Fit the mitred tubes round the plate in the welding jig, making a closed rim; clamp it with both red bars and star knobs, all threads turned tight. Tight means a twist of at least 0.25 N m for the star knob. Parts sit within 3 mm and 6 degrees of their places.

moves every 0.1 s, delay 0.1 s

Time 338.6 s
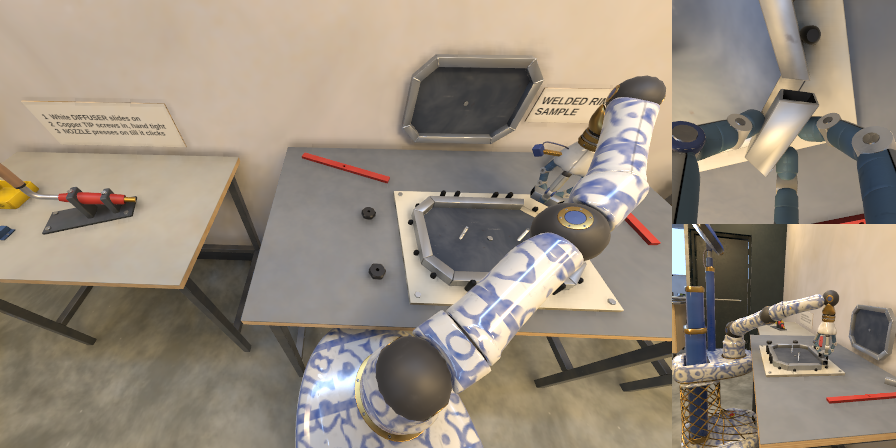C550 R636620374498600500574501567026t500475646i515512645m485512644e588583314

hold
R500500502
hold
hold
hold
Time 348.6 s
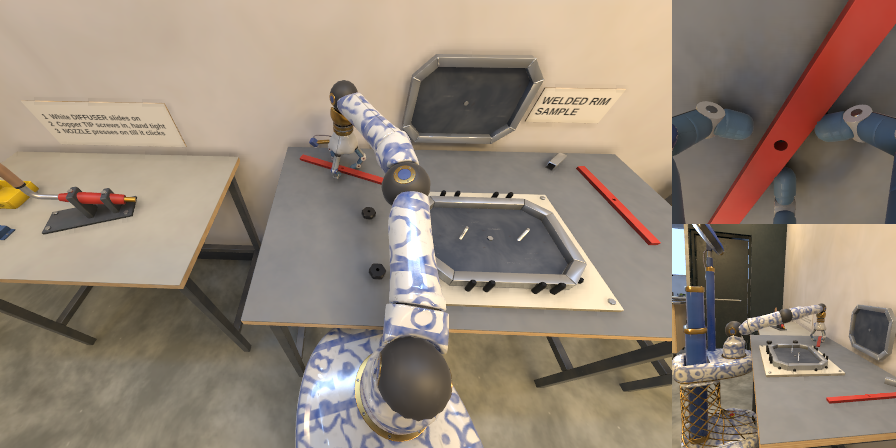C550 R500640425500600503542497591050t500467633i528517633m472517633e531589349

Rt500501499
Ri500499500
Rm501499500
hold
R500500501
R500501502i500501500
R501503502m500501500
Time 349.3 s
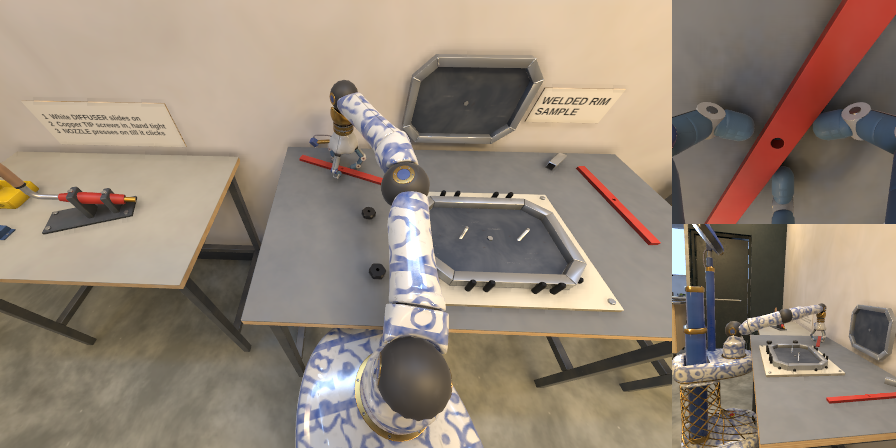C550 R500640426500600503542497591048t500468633i528515632m473515632e531589349

R501504501
R500500500t500500501
hold
hold
hold
hold
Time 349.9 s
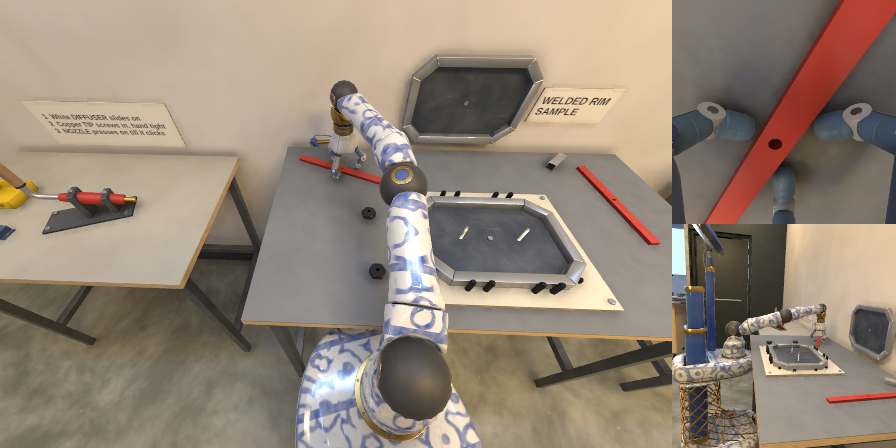C550 R500640426500600503542497591048t500468633i528516632m473516632e530590349

Rt500499501
Rt500501500i498499500m501499500
Rt500506500i493496500m506497500
R501502501t500511500i489494500m510494500
Ri490494500m510494500
Rt500504500
Rt500504497i497497496m504497496
R500502501t500510494i491493491m509493491
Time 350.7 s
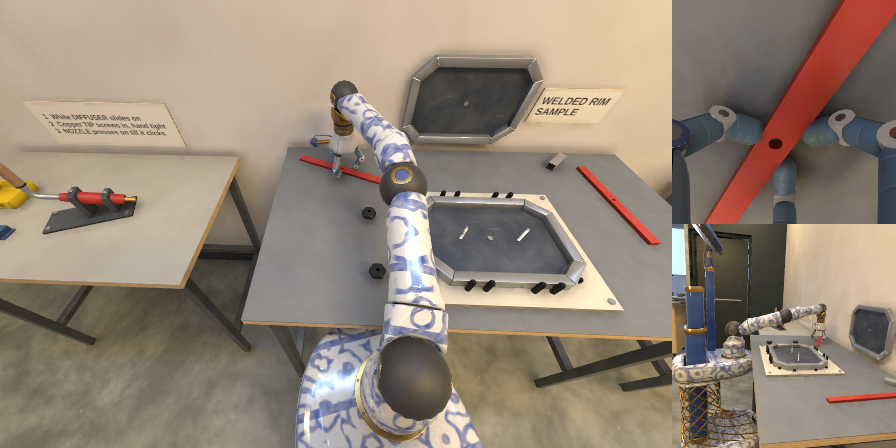C550 R500640426500600503542497591031t500475633i519512633m481512633e530590349

Rt500515491i485490486m514490486
Ri487490490m512490490
Rt500517492i490488493m510488493
Ri495488496m506488496
Rt500517491m505487495
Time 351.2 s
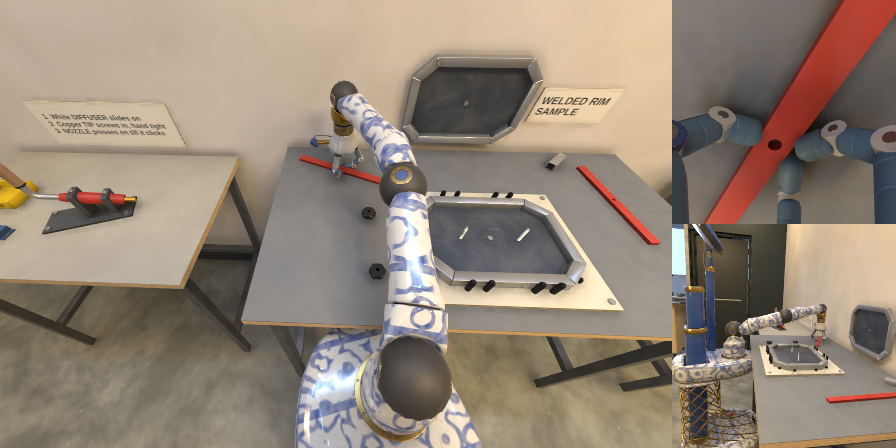C550 R500641426500600503542497591022t500475632i510512628m489512628e530590349

Rt500517490i497487495
hold
Rt500517489i498487495m502487495
R500498500
R500492501
R501482501501500500500t500518488i499486495m501486495
R502471499502499500500
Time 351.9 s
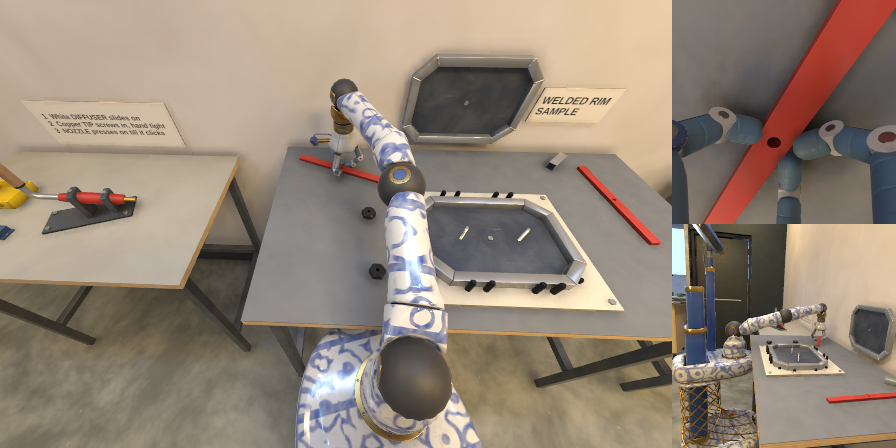C550 R500640426500600503542497591020t500475633i509511629m490511629e529590349

R507461494504496500500t500517490i492490491m508490491
R513457489504493500500
R524459483504489500500
R531466478503485500500
R537475473501482499500
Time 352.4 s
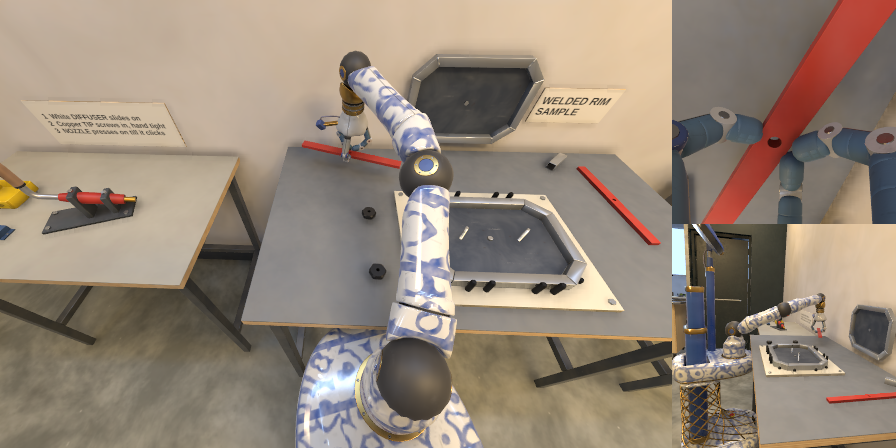C550 R508620421500599510530490595019t500475634i508511629m492511628e538579344

R540482471500480499500
R541489471499479499500
R542494471498479499500
R542497471498479498500
R543498470498478498500
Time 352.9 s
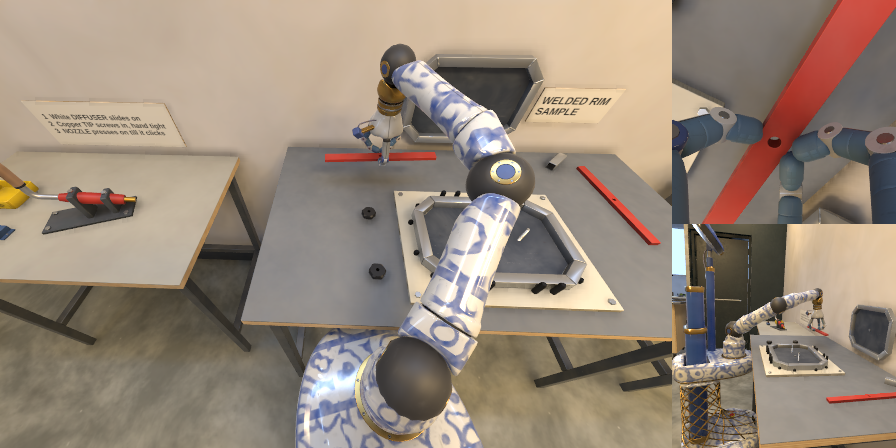C550 R529614407498599511494489599019t500475634i508511629m492511628e562571330

R542498470498478499500e536504474
R542498470498479499500t500517489i495489492m505489492
R543499471498479498500
R542499471498479498500
R542498471497478499500
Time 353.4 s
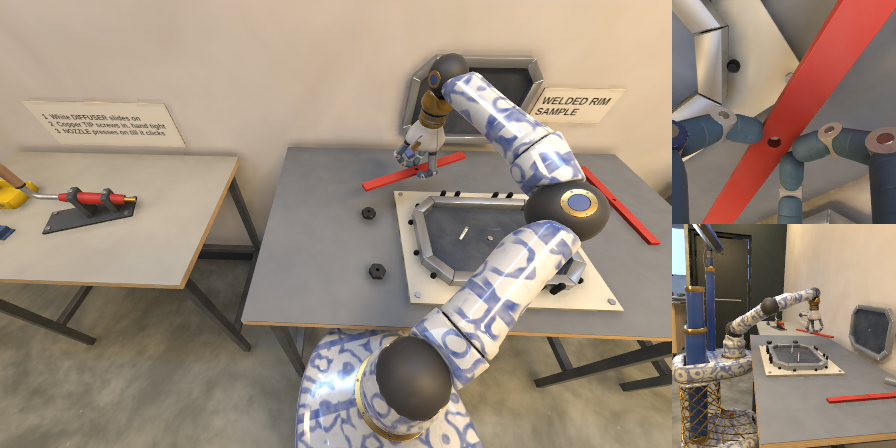C550 R549614393498600509459491591019t500475633i508511628m492511628e581572315

R542498471498479499500e520501469
R542499471498479499500e518500468
R542498470498479499500e515499468
R542498471498479499500e512496468
R542498470498478499500e511499469
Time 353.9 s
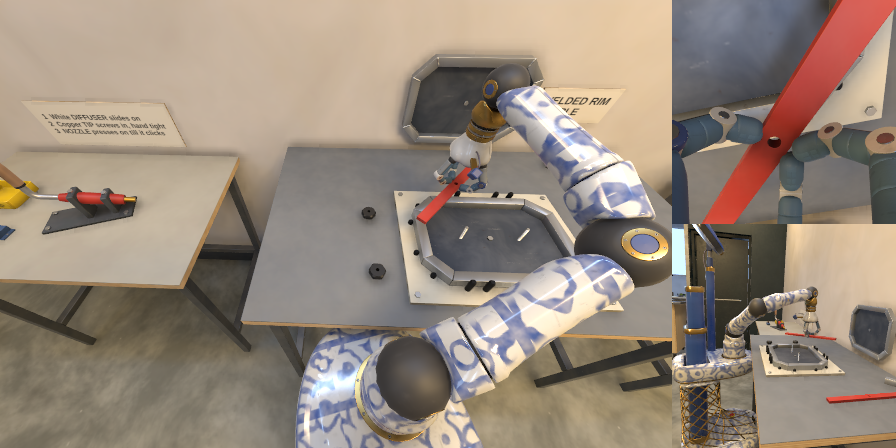C550 R571614378497600506428494569019t500475633i508511628m492511628e592573298

R541498471499479499500e508497470
R542499471499479500500e507498471
R541499471499479500500e503495472
R541501471499479499500e504499475
R539503473499479499500m504489493e504501478
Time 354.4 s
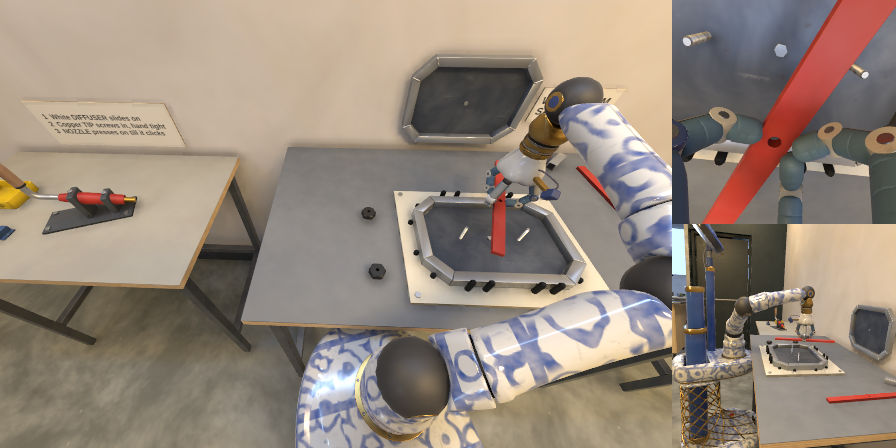C550 R595614361495600503405494532019t500475633i508511628m492511628e597572281

R537506474499481499500e502500480
R530510479499485499500e503503484
R522512484499488499500e505507488
R512512491499493500500e504507493
R505510497i496488493
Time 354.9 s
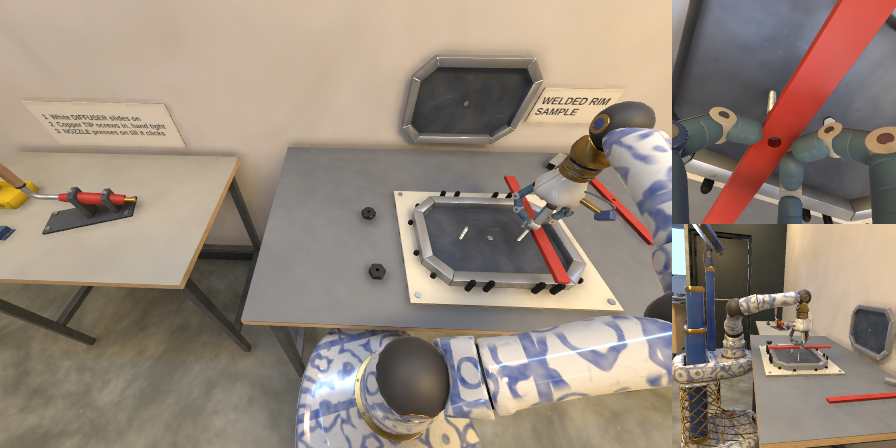C550 R611620350495600501400495504019t500475633i508511628m492511628e599574272

R500505500
hold
hold
hold
hold
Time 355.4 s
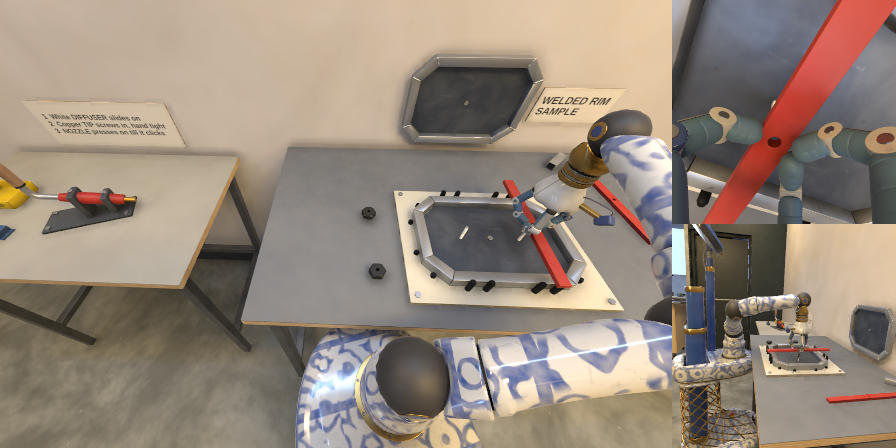C550 R612622349495600500400495503019t500475633i508511628m492511628e600576271

R500500500500499499500
R500502500499499499500
R500503500498499499500m504488494
R500503501
R500504500
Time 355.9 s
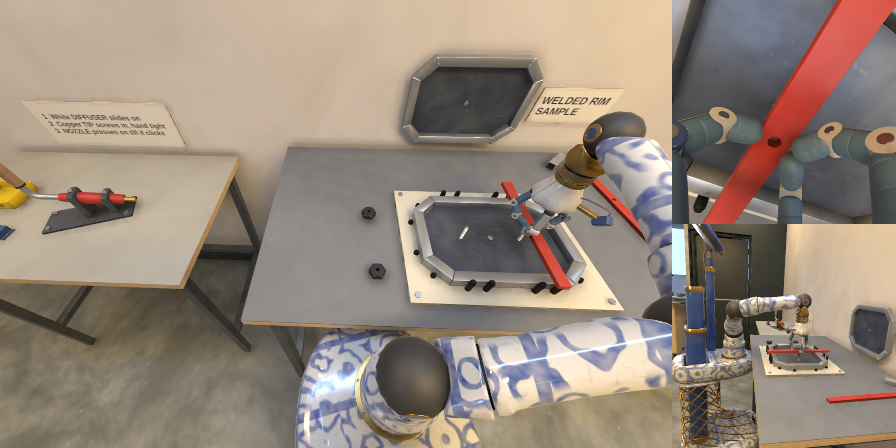C550 R612624350496600498400496502019t500475634i508511628m492511628e600576271

R500504500
R500504500
R500503500
R500503500
R500503500
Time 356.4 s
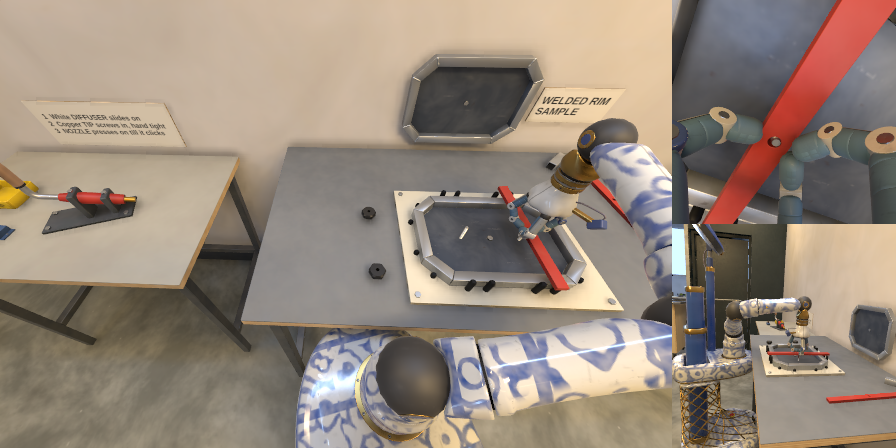C550 R612627350496600498400496502019t500475634i508511629m492511629e601577271

R500504500
R500504500
R500504500
R500504500t500518488m503488493
R500503500
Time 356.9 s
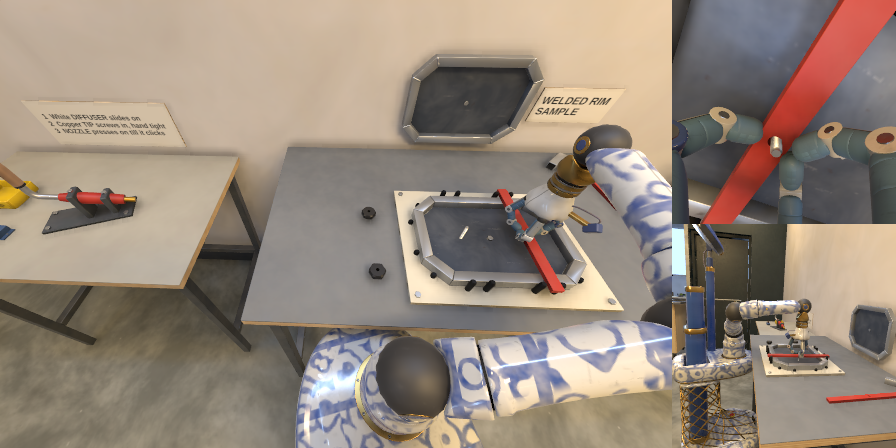C550 R612630350496600498400496502019t500475634i508511629m492511629e601578271

R500498500
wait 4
Ri497487493m503488494
R500500500t500516489i495491494m504491495
R500499500t500508496i498496498m502496498
Rt500499500i500500501m499500500
Ri501500500m499500500
Rt500498500i502501500m498501500
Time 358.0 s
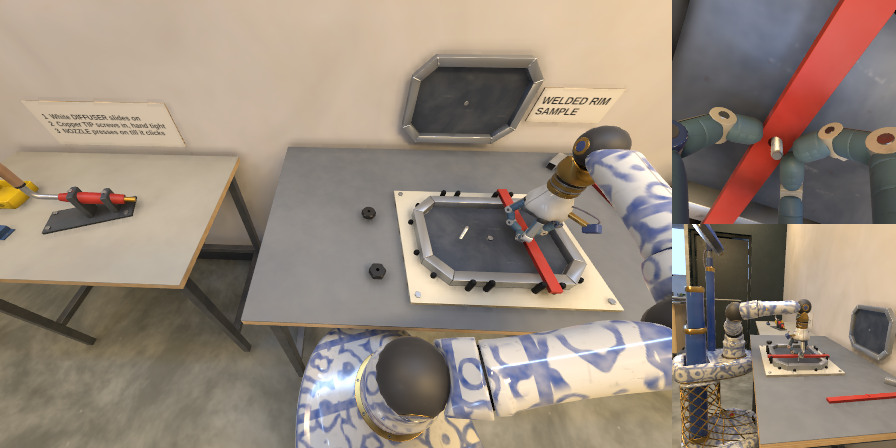C550 R612630350496600498400496502020t500475633i508512629m492511628e601578271

R500499500t500498499i503501500m497501500
R500498500t500496499i504502500m496502500
R499495500t500493499i513504502m487504502
R499490500t500495500i515504503m485504503
R502478500500501500500t500498500i513503503m487503503
R506464502500502500500i508501502m492501502
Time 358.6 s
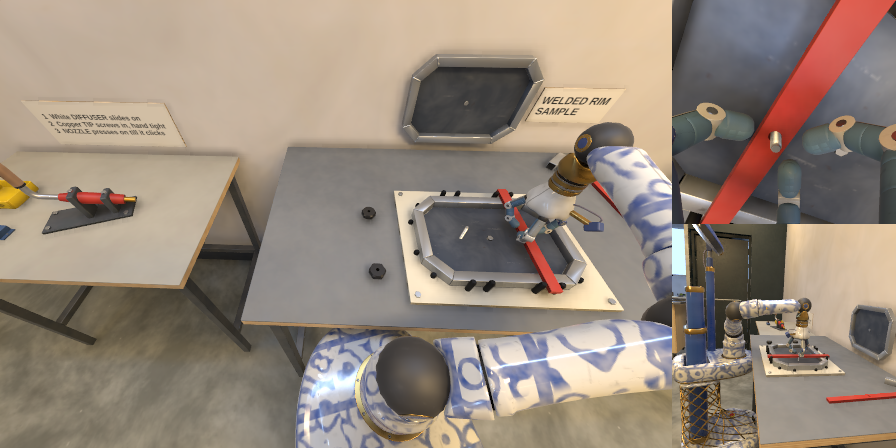C550 R612629350497600499400497502034t500468633i516514630m484514630e601577271

R520463509500505499500
R537472517501510499500t500501500i503500501e490489532
R546487520501513498500m499500501e492497537
R544498519501512498500e495507537
R533507514501509498500
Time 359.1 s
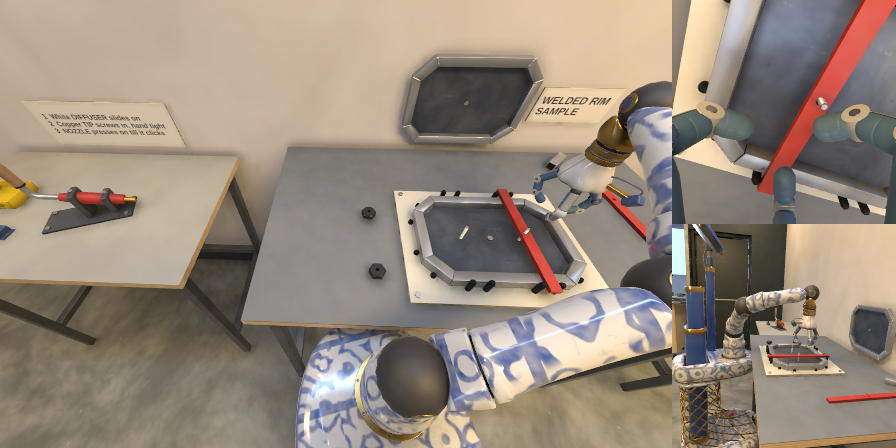C550 R625613356497600500401497515048t500468633i527516633m473516632e596572283

R519511508501505498500
R508509503
R503504501500501499500
hold
hold
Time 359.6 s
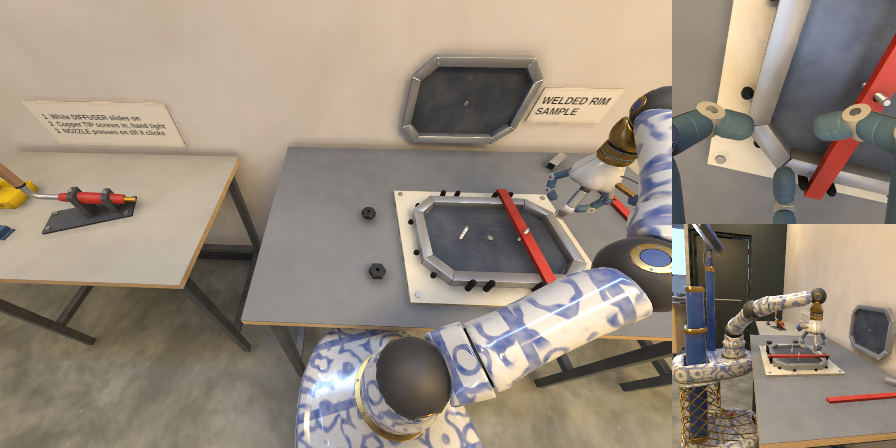C550 R635617360498600501403498523048t500468633i528516633m473516633e597576291

hold
B499498501
B498495502
B496490504
B494485506
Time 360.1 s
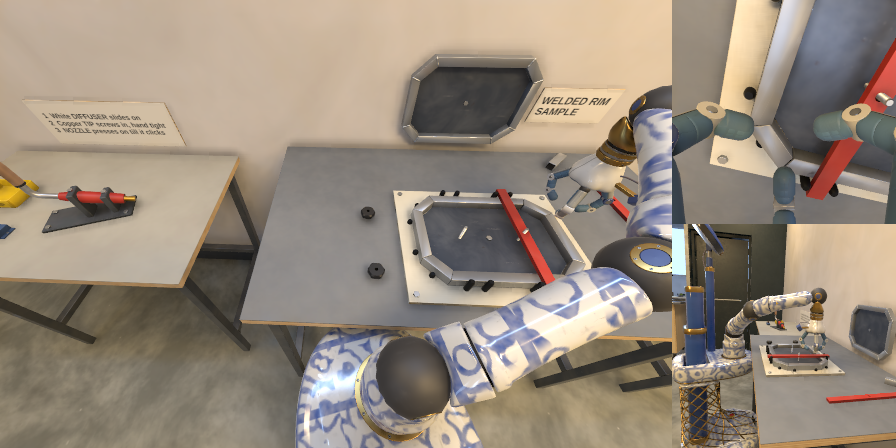C550 R635617360498600501403498524048t500468633i528516633m473516633e596576291

B492480509
B490476511
B488472512
B487468513
B486465515
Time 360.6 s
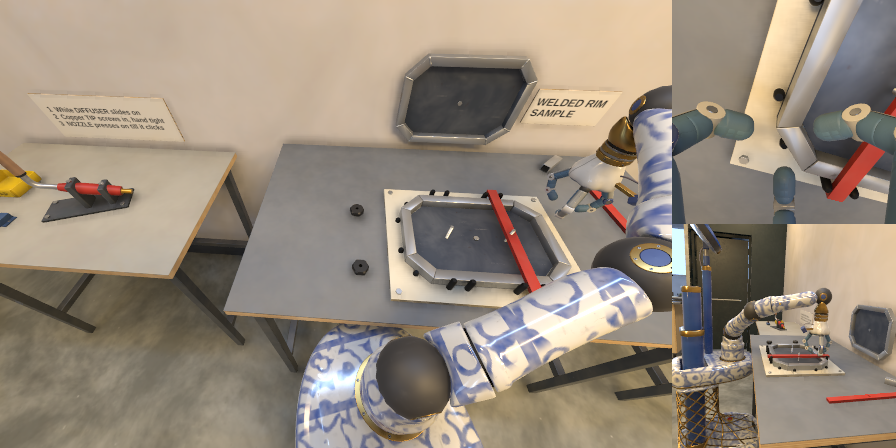C550 R635617360498600501403498524048t500468633i528516633m473516633e595576291

B485462516
B483459517
B483458518
R500500500 B482457519
B482456519
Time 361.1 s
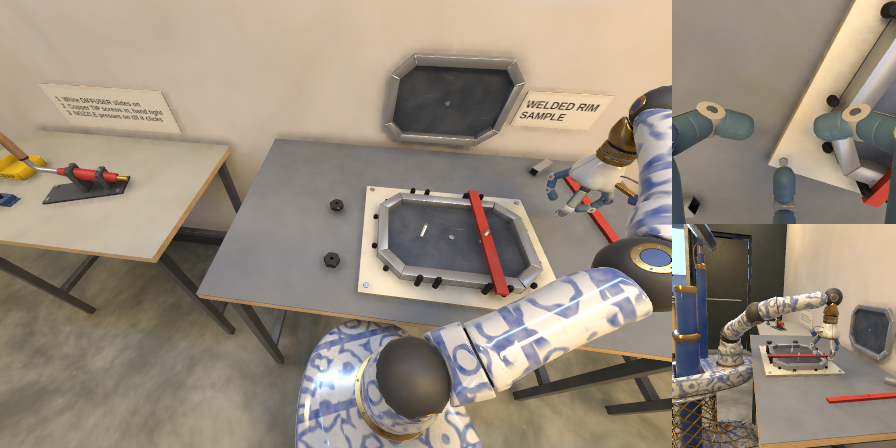C550 R635617360498600501403498524048t500468633i528516633m473516633e594576291

B482456519
B482455519
B483457518
B484459517
B484461517
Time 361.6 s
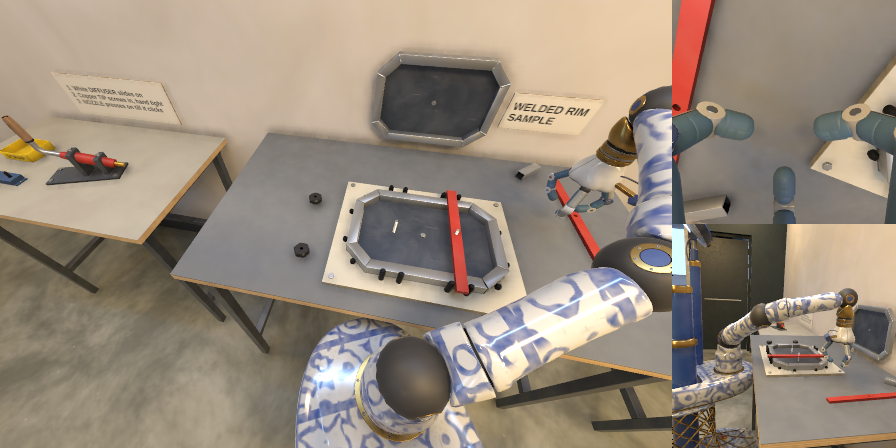C550 R635617360498600501403498524048t500468633i528516633m473516633e594576291

B485464516
B486467514
B488470513
B489474511
B491478509
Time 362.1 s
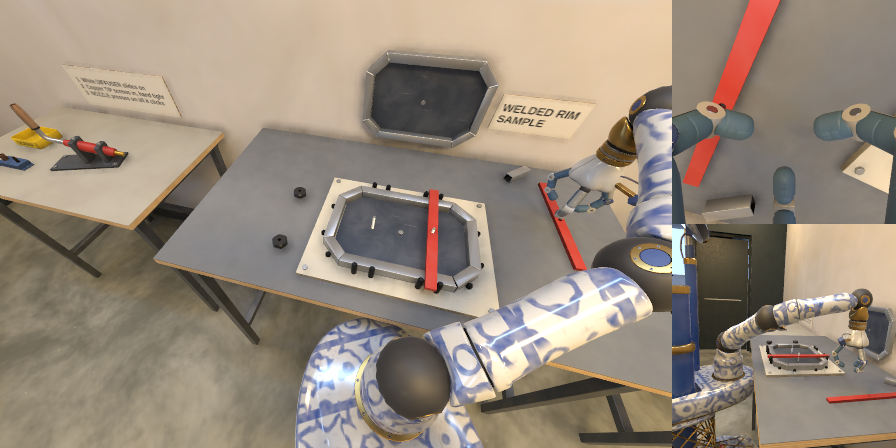C550 R635617360498600501403498524048t500468633i528516633m473516633e595576291

B493482507
B495487506
B497492504
hold
hold
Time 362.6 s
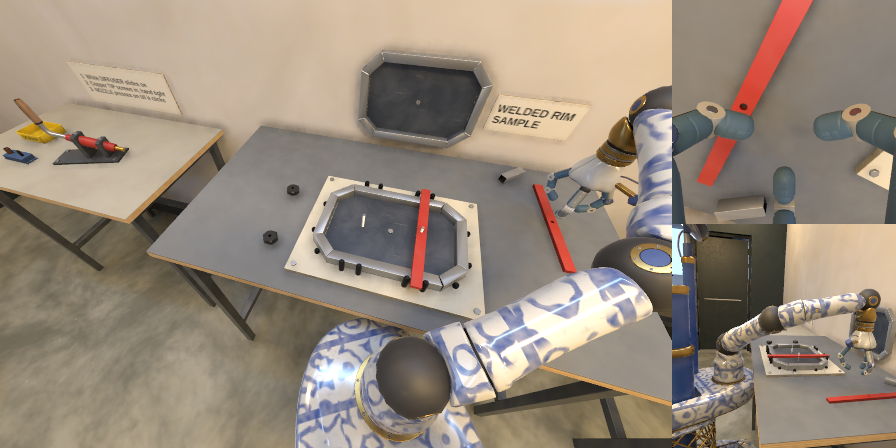C550 R635617360498600501403498524048t500468633i528516633m473516633e596576291

hold
hold
hold
R502504502
R506509504
R511518508501500501500
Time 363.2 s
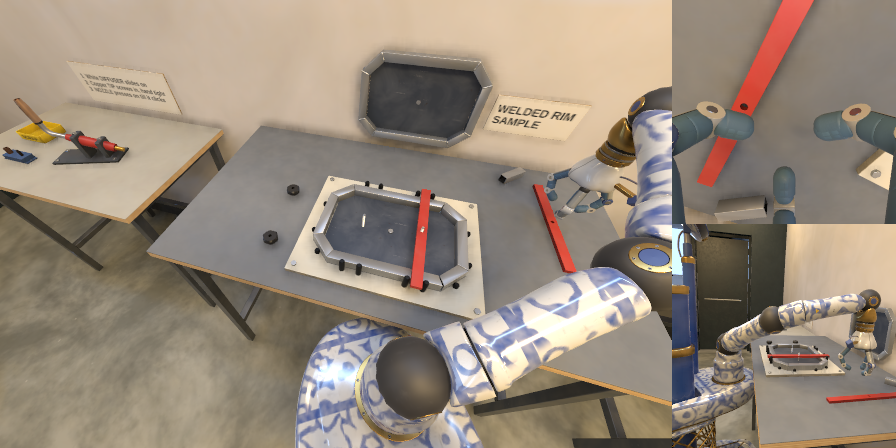C550 R636618360498600501403498524048t500468633i528516633m473516633e597576292

R515526511501500502500
R517531512
R515530511501500501500
R510523507
R505515503
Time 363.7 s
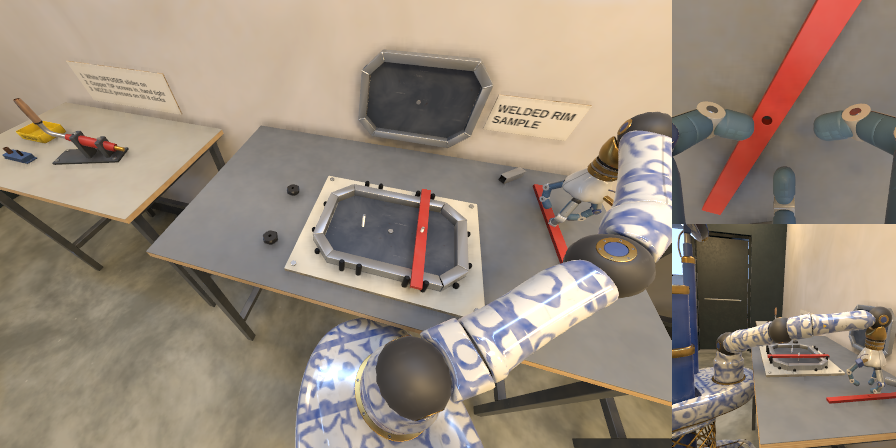C550 R643632365495600502403495524048t500468633i528516633m473516633e598585300

R502506501
R501502500
hold
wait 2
R500501500
R500503501499499500500
